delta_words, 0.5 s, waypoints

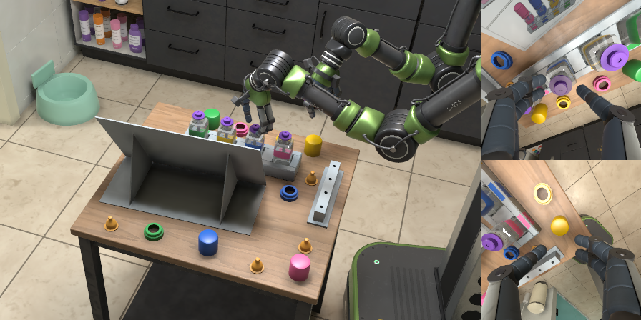R 275 1137 1465, 0 100 0, 76 0 66, 41, tips 0 -30 145, 12 28 146, -12 29 146. L 93 1157 1413, 2 100 0, -58 2 82, 45, tips 0 32 146, 12 -30 147, -12 -31 147. Base. Camera 1299, 3 68 74, 100 -4 0

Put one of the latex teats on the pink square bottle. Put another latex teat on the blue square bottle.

R left 3 down 2 near 31 ccw 10 open 1t500499500i500501500m500501500 L right 36 up 63 near 93 ccw 8 open 2t500501500i500499500m500500499 B500501500
